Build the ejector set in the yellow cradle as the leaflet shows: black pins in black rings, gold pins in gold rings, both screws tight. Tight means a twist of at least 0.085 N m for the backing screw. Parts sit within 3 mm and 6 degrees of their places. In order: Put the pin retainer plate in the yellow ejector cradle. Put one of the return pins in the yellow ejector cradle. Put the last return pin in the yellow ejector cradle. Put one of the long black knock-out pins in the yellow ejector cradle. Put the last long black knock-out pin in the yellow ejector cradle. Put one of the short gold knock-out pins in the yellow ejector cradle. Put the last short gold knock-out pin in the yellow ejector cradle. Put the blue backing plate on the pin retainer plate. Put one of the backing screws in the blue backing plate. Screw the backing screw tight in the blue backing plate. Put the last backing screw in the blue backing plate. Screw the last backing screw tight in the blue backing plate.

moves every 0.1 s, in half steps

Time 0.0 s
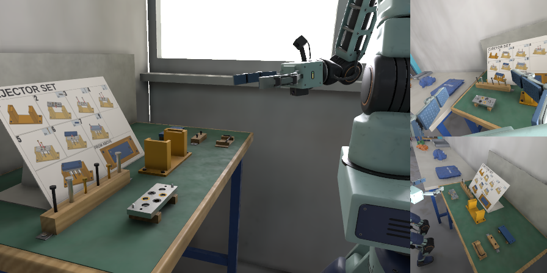C516 R525517431405510471471504596138e594431414

hold
B500499500
B501495500
B501490500
B501485500
B502481500
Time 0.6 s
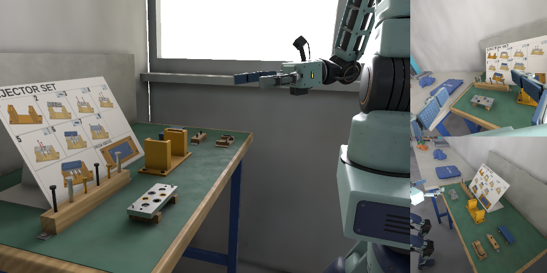C516 R526517434405510471471504596138e595431418

B503477500
B503473500
B503469500
B503467500
B504465500
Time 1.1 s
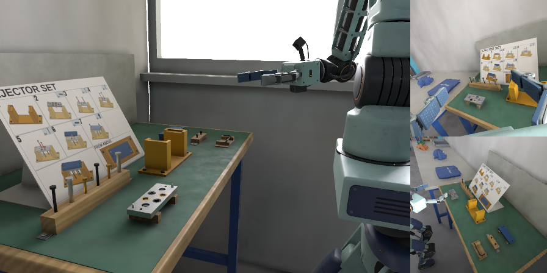C516 R530517449405510471471504596138e599431433

B504464501
B504463501
B504463500
B504464500
B503466500
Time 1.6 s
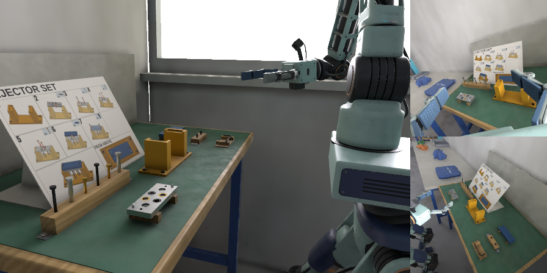C516 R534517467405510470471504596138e603431452

B503467500
B503469500
B503472500
B503476500
B502480500
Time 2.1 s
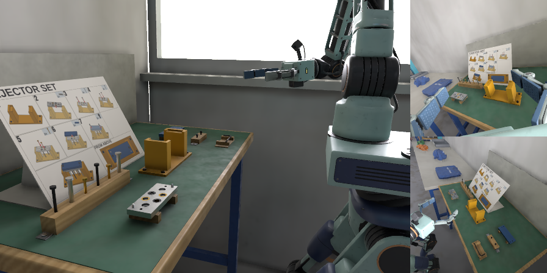C516 R539517484405510470471504595138e607431468

B502485500
B501490500
B501494500
hold
hold
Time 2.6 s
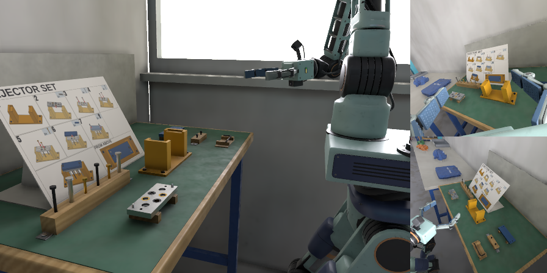C516 R540517489405510470471504595138e608431473

hold
hold
hold
R481514487503494497460
R459528473506486496460
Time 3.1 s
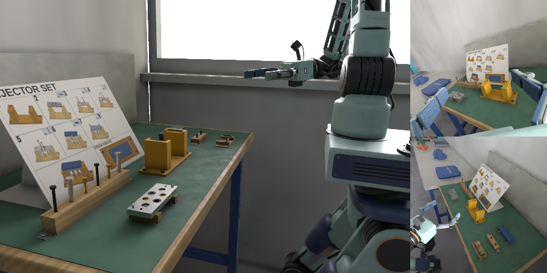C516 R540517489405511470470504595138e608431473

R438542459509480493460
R430550452510476491460
R426552445510474491468
R425554442512476489500
R428554439512476489500
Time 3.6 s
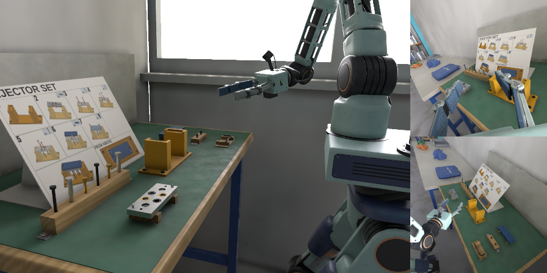C516 R522529476415520452451500587080e599435484

R432554434512476489500
R434552433512476489500
R436550429512476489500e448522522
R439550426512476489500
R444550423512476489500
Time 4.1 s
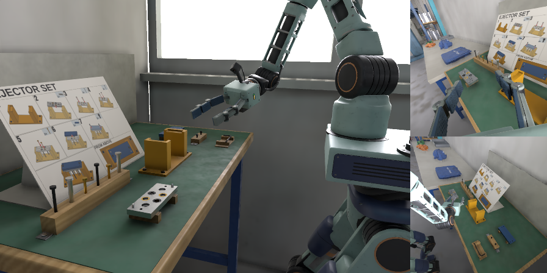C516 R502545456432534435430496571080e584442491

R445550420511476491500
R448548418511478491500
R450548417511478491500
R451548415512478489500
R453546416511478491500
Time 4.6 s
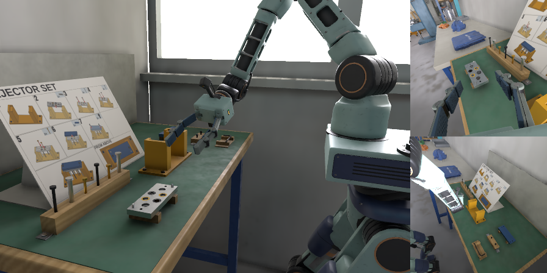C516 R490557436450544426416496555080e564450491

R452546418511478491500
R454546418511478491500
R455544421511478491500
R462538432510482495500
R472526452508488496500
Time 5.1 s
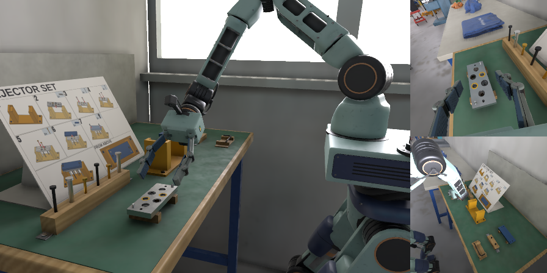C516 R476570412472556422406499533080e543459482

R486512478
R496504494
hold
hold
R502514494500500500500
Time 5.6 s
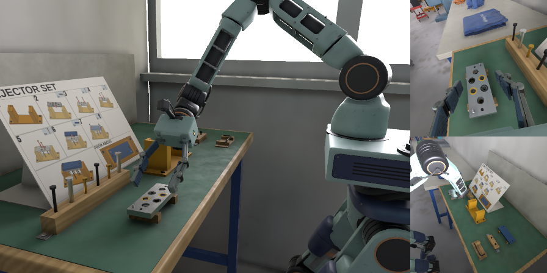C516 R475572409475557422405500531080e540461479

R503528486
R501534484500498500500
R503532484
R503520491
hold
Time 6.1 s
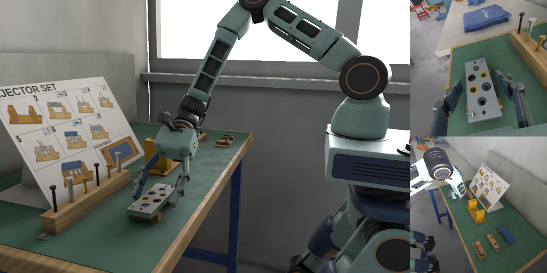C516 R475579405475557422405500530080e536466481

hold
R500500500500500500460
R500500500500500500460
R500500500500500500460
R500500500500500500460
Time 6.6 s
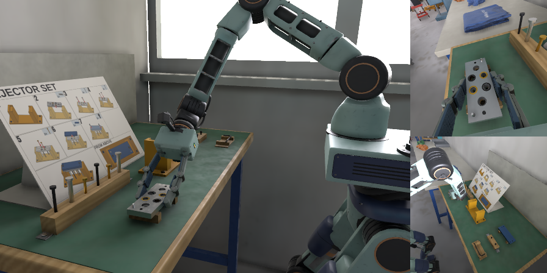C516 R475579405475557422405500530056e536466481

R500500500500500500460
R500500500500500500490
R500500500500500500490
R500500500500500500490
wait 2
R502472505
R504442514
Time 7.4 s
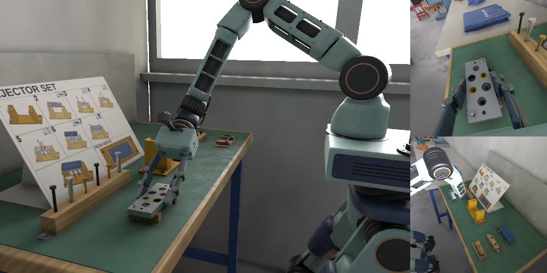C516 R475578406475558422405500530055e537465480

R507416536
R510410563
R514418581
R515430590498502499500
R513452598
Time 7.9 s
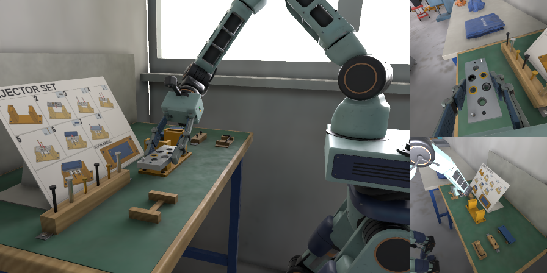C516 R478559420475558422405500530055e551449478

R509472607
R507490615
R509500613
R509504613
R509504613
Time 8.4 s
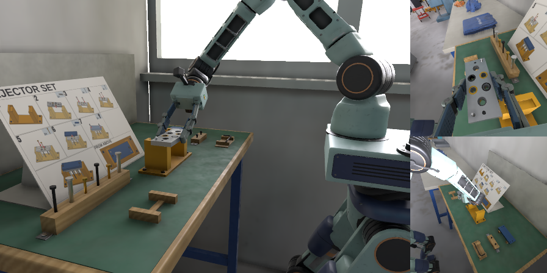C516 R481554449475558422405500531055e556451486

R508504617
R509504609
R506504591
R505502565
R503498533e506514519
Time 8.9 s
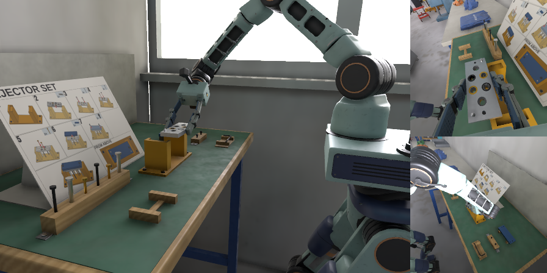C516 R483556478475557422405501531055e556459496

hold
hold
hold
hold
hold
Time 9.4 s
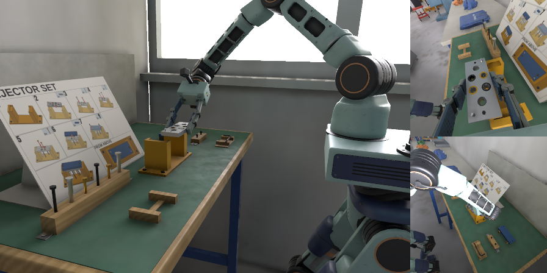C516 R483556479475558422405500531055e557460497

R478496507499500496500
R457496515501498492500
R452506515501498490500
R462514512501500492500
R480512508
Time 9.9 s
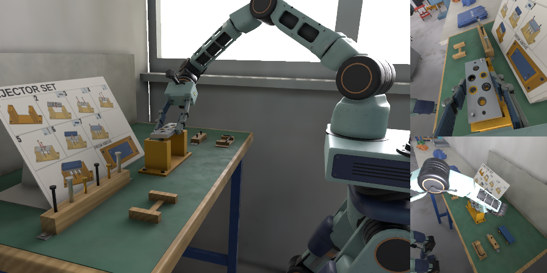C516 R473558482481560422405507529055e549467497

R495508502
R501506498
R499502496
R499502496497500501500
R500502500493500502500
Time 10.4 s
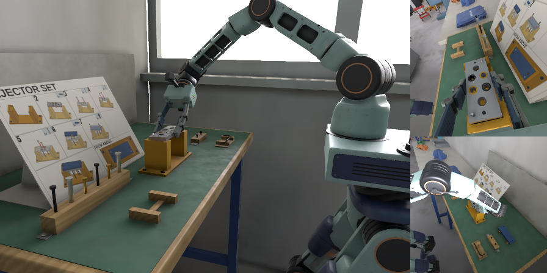C516 R473560482480559422405507530055e548469498

R498500499
R496500501499500504500
R498502499503500510500
R502506501504500514500
R502504501502500511500
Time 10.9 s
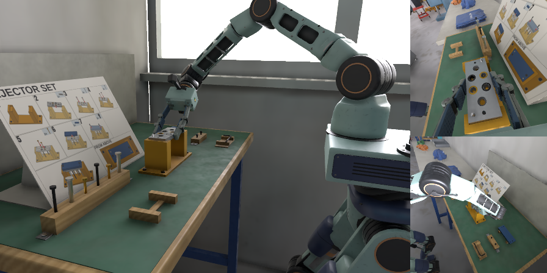C516 R473562482475558422405500530056e550470499

R502500501
R502500501
hold
hold
R502496501
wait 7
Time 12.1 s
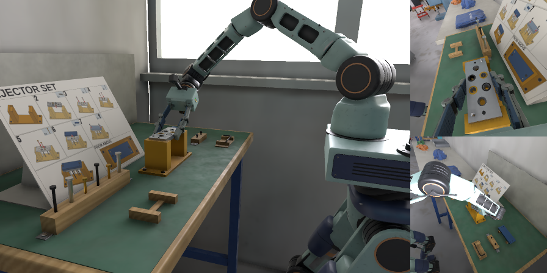C516 R473562482475557422405499530055e550469499

R500500500500500500514
hold
hold
R502502501
hold
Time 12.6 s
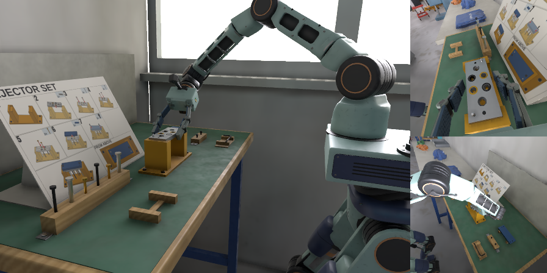C516 R473561482475557422405499530070e550469499

hold
R500496500
R497478497
R493456489500502500460
R483444469500508500500
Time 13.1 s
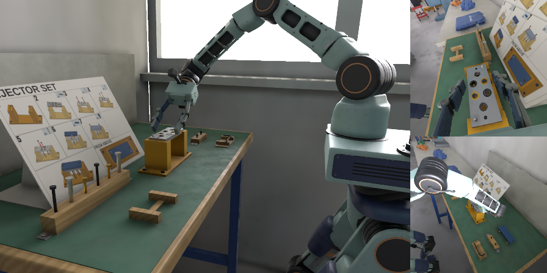C516 R472557481474557422405499531067e551466498

R472446446500516500500
R460466427500526500500
R453490416500532500500
R450504413498534499500
R450506413498536499500
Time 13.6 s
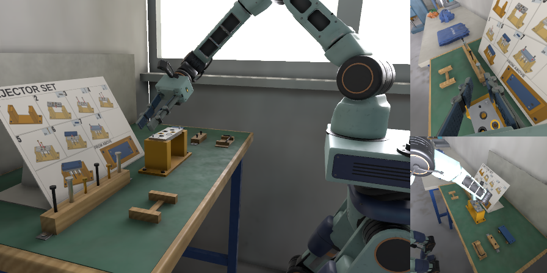C516 R462550461457557430415499552030e554453487

R452506413500536500500
R454510414500534500500
R460526427500528500500
R466544446500520500500
R475550464501512498500
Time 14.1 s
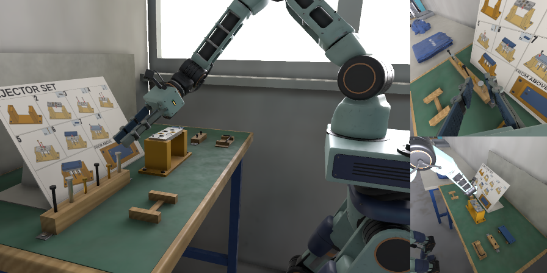C516 R449557440439557445433500574030e551451481

R484542480
R493524491
R496508499
hold
hold
R499502502
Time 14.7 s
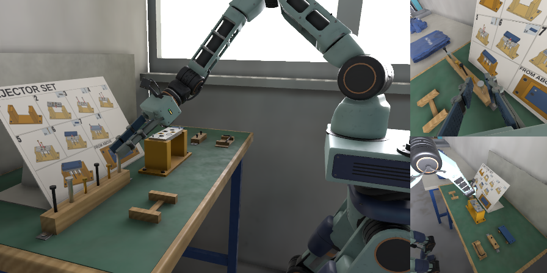C516 R448561438439558446434500575030e548455483

R498502506499502502470
hold
hold
hold
hold
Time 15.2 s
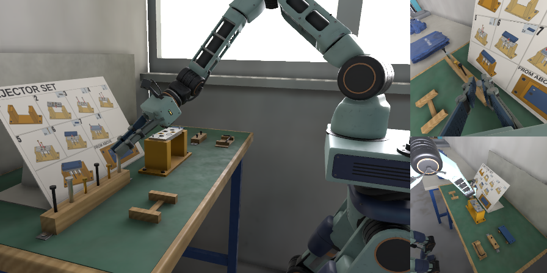C516 R447562439438557446434500575015e548456483

hold
hold
hold
R498476499
R498452499
R500428500
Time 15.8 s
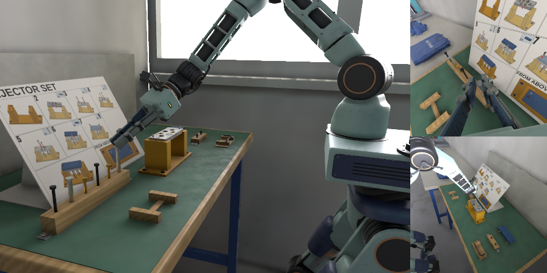C516 R447555439438557446434500575015e550453481

R501412503
R506402513
R515404524500502500500
R534430550500504500500
R552462571500506500500
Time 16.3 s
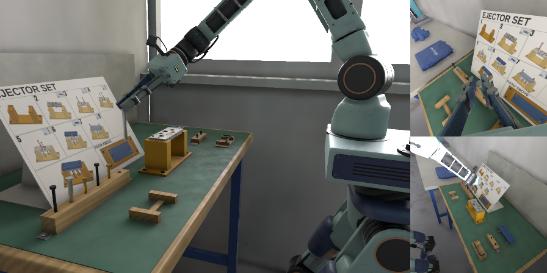C516 R453533446437557448436499577015e563439471

R562484585497506501500
R564494590498508499500
R563500587500508500500
R562504583500506500500
R545520560500504500500
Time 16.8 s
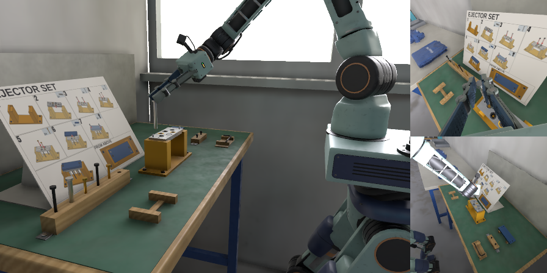C516 R468531467433557452442500581015e574434472

R525534536
R510528514
hold
R501500498501502498500
hold
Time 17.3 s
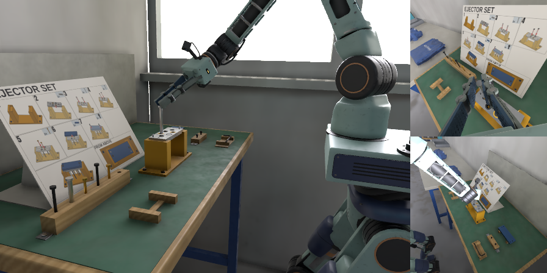C516 R471536472433557453443500582015e574436475

R500500500500500500500
hold
R500504500
R499508497
R499510497
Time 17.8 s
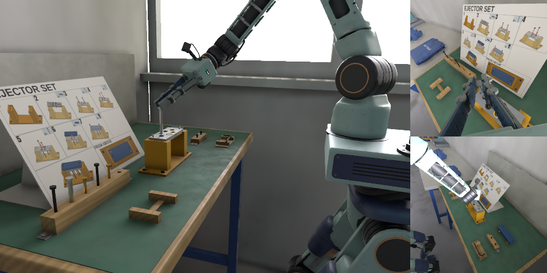C516 R471537472433557453443500582015e574436475

R500510500
R500510500
R500510500
R500510500
R500510500
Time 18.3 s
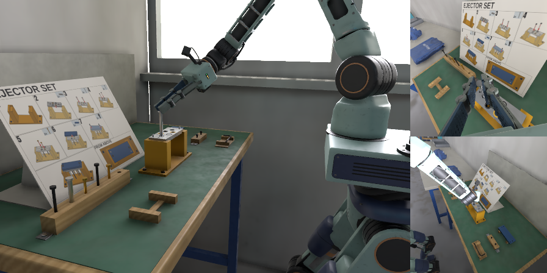C516 R471540472433557453443500582015e573437477

hold
hold
hold
R500520500
R500542500
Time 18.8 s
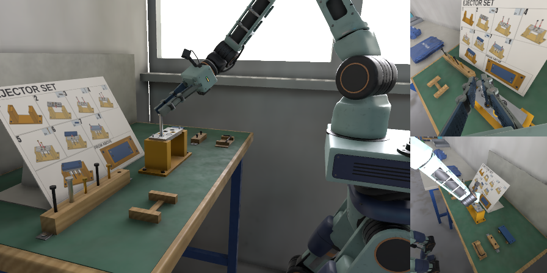C516 R471543472433557453443499582015e572438478

R500556500
R503558499
R503552499
R501544498
R501526498
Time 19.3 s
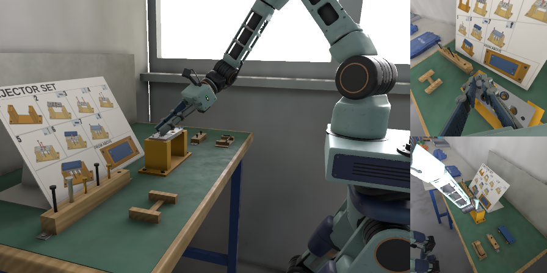C516 R471557472432557453443499582015e566445487

hold
hold
R501500498
R501500498498500499510
R501500498498500499505
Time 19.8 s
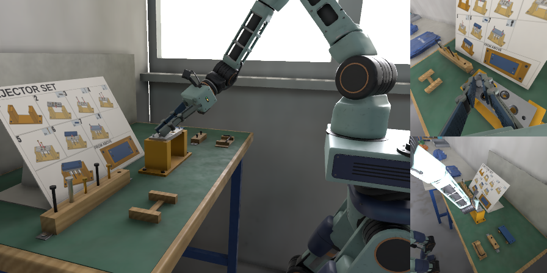C516 R471557472433557453443500582019e566446487

hold
hold
hold
hold
hold
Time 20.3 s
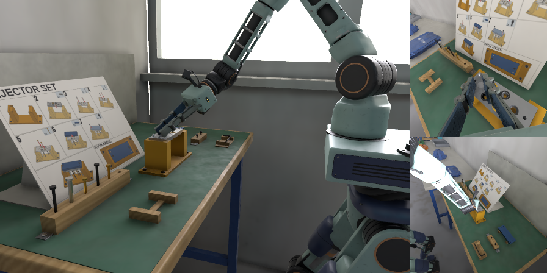C516 R471557472433557453443500582020e566446487

R495476490500498500500
R486456474500498500510
R471460443502494501500
R459480418500488500500
R452494407499486502500
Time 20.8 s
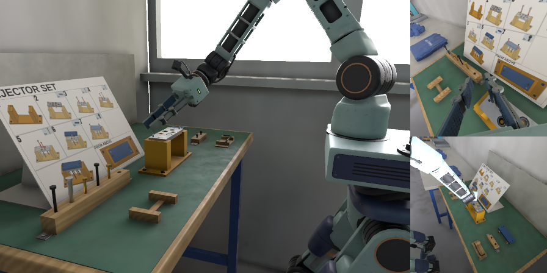C516 R466550460435557450439500579030e565443481

R451500403499486502500
R452500401499488502500e461518491
R451502403500488500500
R452502405500486500500
R453502403499486502500
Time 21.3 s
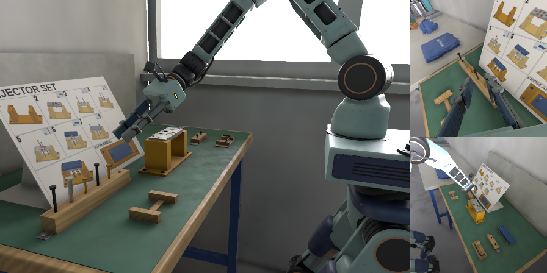C516 R452550434442557441429500570030e553447477

R451502403499488502500
R452502405499488502500
R452504405499486502500
R452508405497488501500
R459522418499490502500
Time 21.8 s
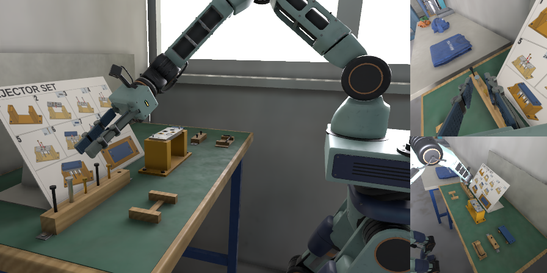C516 R439551407450556434420500560030e539455468

R464538433499492502500
R473546455
R484544478500500500500
R494526492
hold
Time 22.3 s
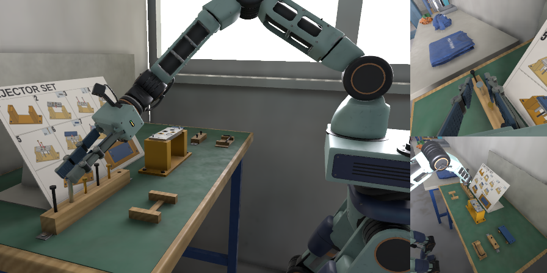C516 R433561396453555432418500557030e530465464

hold
R501500503
R501500503500500500470
R501502503
hold
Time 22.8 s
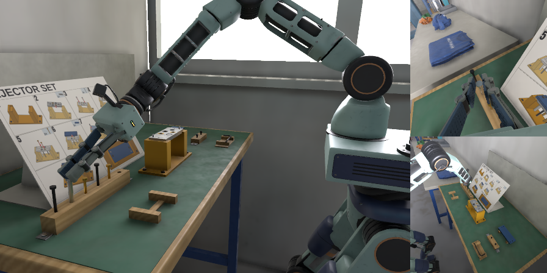C516 R434561396452555432418500557015e530465465

hold
R500502500
hold
hold
R500478500
R500452500
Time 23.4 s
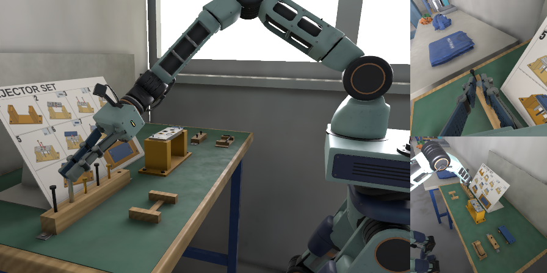C516 R434560396452555432418500557015e530465465

R500422500
R499406502
R506400515500502500500
R513402530500504500500
R528434560500508500500
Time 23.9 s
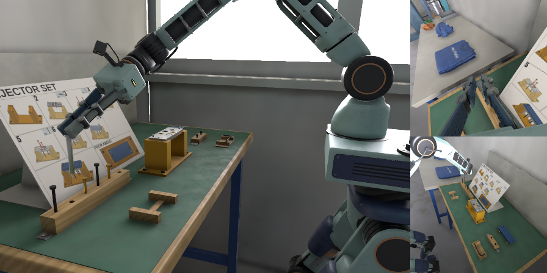C516 R435539398452556432419500558015e542450459

R539468588500512500500
R546490601497514501500
R547498603498514499500
R547502601501514498500
R549502604501514498500
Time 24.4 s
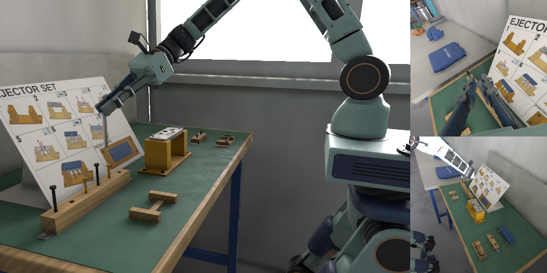C516 R447532425442555440428500569015e557440466

R548500606500516500500
R547500603500514500500
R547502601500514500500
R547502601501514498500
R547500603501514498500
